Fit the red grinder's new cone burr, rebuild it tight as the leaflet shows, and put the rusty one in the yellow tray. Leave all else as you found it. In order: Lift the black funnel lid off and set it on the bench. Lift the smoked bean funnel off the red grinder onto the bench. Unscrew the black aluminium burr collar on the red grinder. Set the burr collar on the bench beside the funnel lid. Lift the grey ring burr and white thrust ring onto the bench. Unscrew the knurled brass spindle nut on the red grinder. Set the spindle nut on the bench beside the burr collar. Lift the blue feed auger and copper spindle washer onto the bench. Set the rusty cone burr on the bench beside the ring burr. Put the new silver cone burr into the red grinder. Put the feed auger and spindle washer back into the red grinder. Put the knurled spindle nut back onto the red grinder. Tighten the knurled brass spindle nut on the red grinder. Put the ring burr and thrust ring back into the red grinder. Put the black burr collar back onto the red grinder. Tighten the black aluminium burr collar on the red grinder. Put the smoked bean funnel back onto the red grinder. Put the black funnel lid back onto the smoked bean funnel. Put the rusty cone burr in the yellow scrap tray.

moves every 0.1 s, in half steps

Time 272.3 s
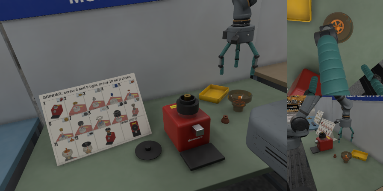C526 R598580452499600499599501514123e610473405

R550578535502476499500
R529590521
R516588511e508548538
R503572503502500501500e504544528
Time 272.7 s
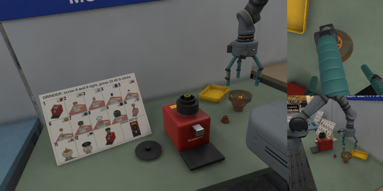C526 R606599457500600499597500525123e614484416

R498550499
R496526499
hold
hold
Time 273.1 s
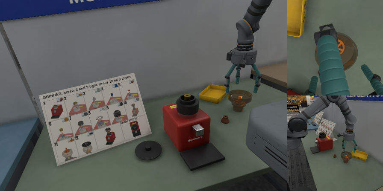C526 R606606457500600500597500525123e614488418

hold
R503520497
R504540495
R503548497
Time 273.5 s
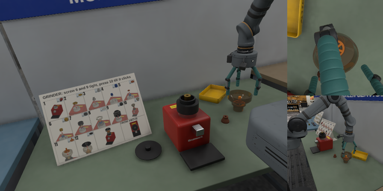C526 R606610457500600500597500525123e614490420

R501544498501500498500
R500526500
R500508500
hold
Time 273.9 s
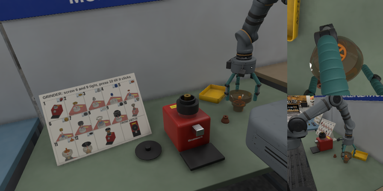C526 R607616457501600500597500525123e613494422

R501500498500500500473
hold
hold
hold
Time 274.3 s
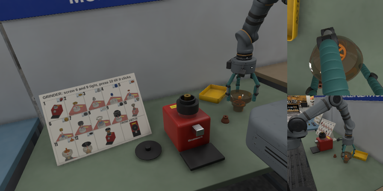C526 R607616456501600500597499525109e613494422

hold
R500500500
hold
hold
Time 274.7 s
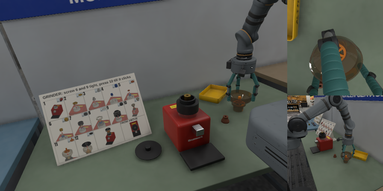C526 R607616456501600500597499525107e613494422

hold
hold
R500474500
R500446500
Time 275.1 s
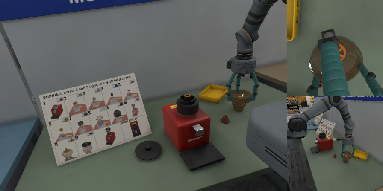C526 R607614456501600500597500525107e613493421

R500420500
R500404500500500500500
R498396499
R493396496
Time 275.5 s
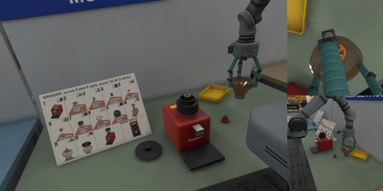C526 R606594456500600501597500525107e614481413

R486398490
R477400485
R463406477
R451414469
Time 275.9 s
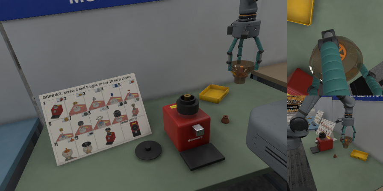C526 R603575454500600501597500525107e613471401

R438426461
R428438454498502499500
R423454449
R416466445
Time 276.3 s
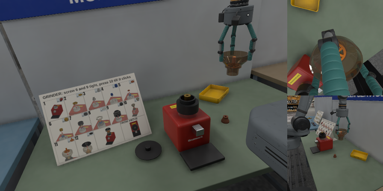C526 R587559443500600500597500524107e607465391

R415476442
R413484442
R412488444
R412490444e472498482
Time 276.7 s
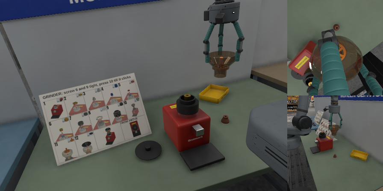C526 R568555430501600500597499524107e600463384

R413490442499500502500e473500484
R411488441
R413488442
R412490444
